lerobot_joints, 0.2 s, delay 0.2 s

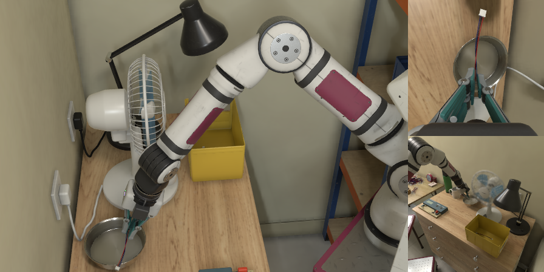R joints -19 46 29 99 -59 29 -42, 802 381 86, 33 16 -93, 72 59 36, 4. Torso joints 363. Camera 80 949 1105, 50 -59 -63, -77 -64 -1
{"j1.pos": -18.9, "j2.pos": 46.3, "j3.pos": 28.8, "j4.pos": 98.6, "j5.pos": -58.6, "j6.pos": 28.7, "j7.pos": -42.2, "grip.pos": 4, "t1.pos": 363.2}

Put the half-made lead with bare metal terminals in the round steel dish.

{"j1.pos": -14.1, "j2.pos": 54.6, "j3.pos": 36.7, "j4.pos": 85.2, "j5.pos": -60.7, "j6.pos": 37.2, "j7.pos": -76.9, "grip.pos": 0, "t1.pos": 363.2}
